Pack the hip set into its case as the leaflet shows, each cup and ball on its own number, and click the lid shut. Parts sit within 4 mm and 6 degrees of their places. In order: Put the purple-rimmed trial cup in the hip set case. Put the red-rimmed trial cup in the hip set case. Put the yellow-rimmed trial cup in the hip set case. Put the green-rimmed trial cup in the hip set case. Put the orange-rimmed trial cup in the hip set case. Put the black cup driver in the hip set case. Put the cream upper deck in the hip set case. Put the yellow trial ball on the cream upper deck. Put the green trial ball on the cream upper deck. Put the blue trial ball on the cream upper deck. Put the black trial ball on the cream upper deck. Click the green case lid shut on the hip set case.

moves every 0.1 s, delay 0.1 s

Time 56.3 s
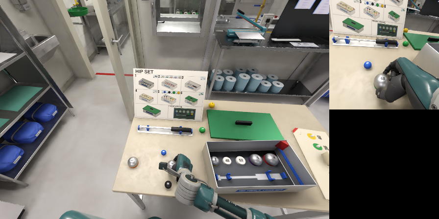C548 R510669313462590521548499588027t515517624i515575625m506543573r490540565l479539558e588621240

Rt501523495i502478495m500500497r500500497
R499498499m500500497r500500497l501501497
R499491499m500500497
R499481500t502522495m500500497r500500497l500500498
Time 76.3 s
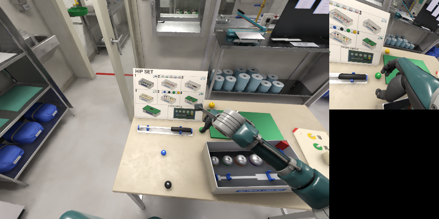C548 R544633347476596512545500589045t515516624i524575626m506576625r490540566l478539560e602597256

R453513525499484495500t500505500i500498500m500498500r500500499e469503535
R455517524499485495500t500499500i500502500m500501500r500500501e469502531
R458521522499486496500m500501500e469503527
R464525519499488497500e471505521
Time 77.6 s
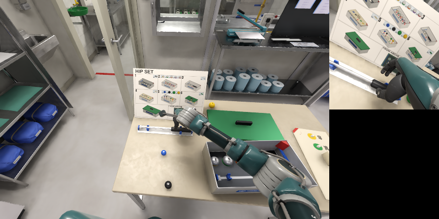C548 R515655363485599502511500599042t515518624i524575625m506576625r490540566l479539560e577602277

R499514499
R499520499500499500500
R500520499
R500517499
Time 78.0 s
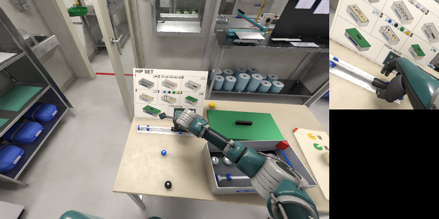C548 R515660363485599501510500599042t515518624i524575625m506576625r490540566l479539560e576604277

R499514499
R498510499
hold
hold
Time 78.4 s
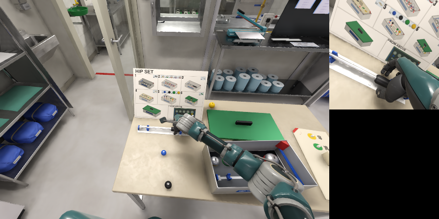C548 R515666363485599501510500599042t515518624i524575625m506576625r490540566l479539560e575607275

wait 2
Rt500502500i500498500m500498500
Rt500505500i500496500m500496500
Ri500496500
Rt500504500i500496500m500496500
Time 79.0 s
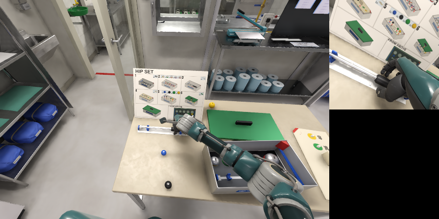C548 R515666363485599502510500599037t515521624i524572625m506573625r490540566l479539560e575607275

R499500499t500503500i500496500m500496500
Rt500503500i500496500m500496500
Rt500503500i500496500m500496500
Rt500503500i500496500m500496500
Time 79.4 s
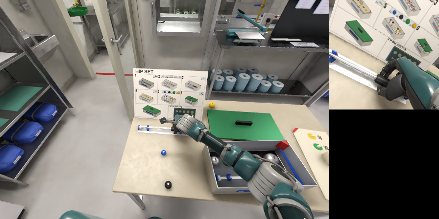C548 R515666363485599502510500599028t515525624i524568625m506568625r490540566l479539560e575607275

Rt500503500i500496500m500496500
Rt500503500i500495500m500496500
Rt500499500i500501500m500496500
Rt500506499i499497499m500498499r500500499
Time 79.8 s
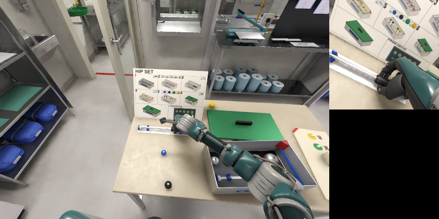C548 R515666363485599502510500599023t515526624i524564626m506565625r490540566l479539560e575607275

Rt501514496i499494498m500495498r500500497l500500498
Rt502521494i499490497m499493496l501500497
Rr500500497
R499498500i498490497m499491496r500500497l501501497
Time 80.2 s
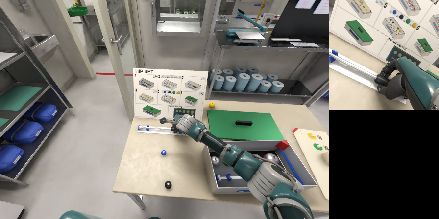C548 R515666363485599501510500599021t516529624i524564625m506564625r490540564l479539557e575607275

R499494500i498490497m500491497r500500497
R499485500r500500497l500500498
R499474499r500500497l500500498
R496462495500499500500e510485506
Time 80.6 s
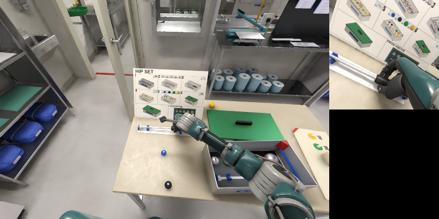C548 R515663363485599502510500599020t515529624i523564625m506564625r490540560l479539555e575606275

R491456489r500501497l500501498e511483507
R485456480500498499500
R479461471500497499500
R473467464499497500500t501519494r499501499l500501499
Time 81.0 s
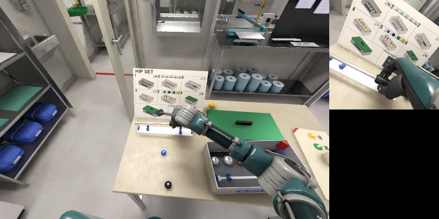C548 R511645357485599502508500600020t515529624i523564625m506564625r490541558l479540552e580601277

R471473461499497500500
R470478460e496500503
R470483460500498500500r500501499l500501499e493501504
R472488463500497500500e491503503
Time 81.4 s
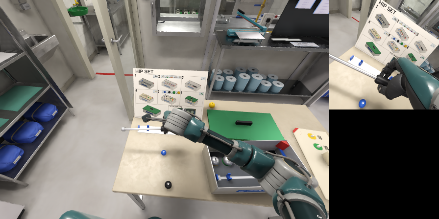C548 R500634341485599501505500600020t515529624i523564625m506564625r490541557l478541552e580600278

R476492467e490504503
R481495473
R484496479499499500500
R490497488
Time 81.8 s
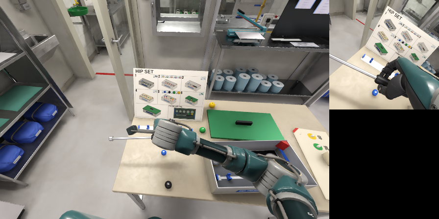C548 R491631328485599501502500600020t515529624i523564625m506564625r490542556l478542551e576602279

hold
hold
hold
hold
B501497500
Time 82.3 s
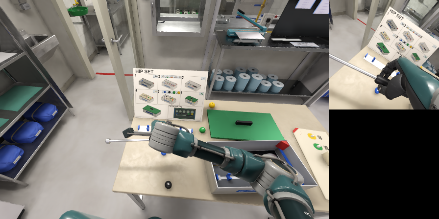C548 R489631326485599500502500600020t515529624i523564625m506564625r490542556l478542551e574603279

B503491500
B505485500
B506479500
B508473500
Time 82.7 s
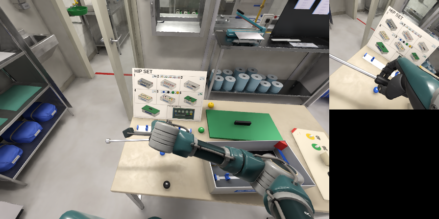C548 R490631326485599500502500600020t515529624i523564625m506564625r490542556l478542551e575603279

B510468500
B511463500
B512458500
B514454500
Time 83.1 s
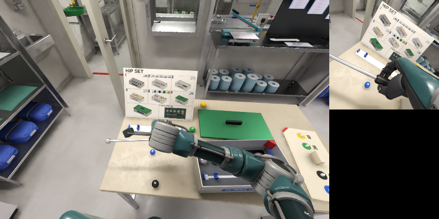C548 R489631326485599500502500600020t515529624i523564625m506564625r490542556l478542551e575603279

B515450499
B516447499
B516444500
B517442500
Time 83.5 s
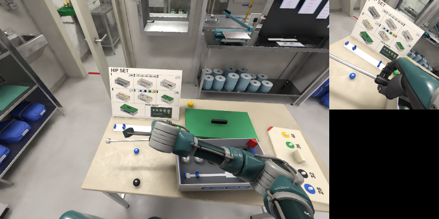C548 R489631326485599500502500600020t515529624i523564625m506564625r490542556l478542551e575603279

B518440500
B519439500
B518438500
B518439500
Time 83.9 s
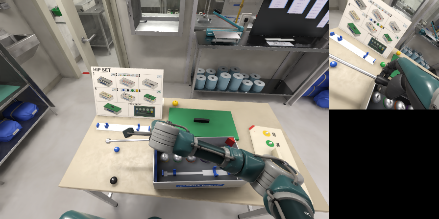C548 R489631326485599500502500600020t515529624i523564625m506564625r490542556l478542551e574603279

Rt503519494r500501500 B518440499
B518441499
B517443500
B516446500
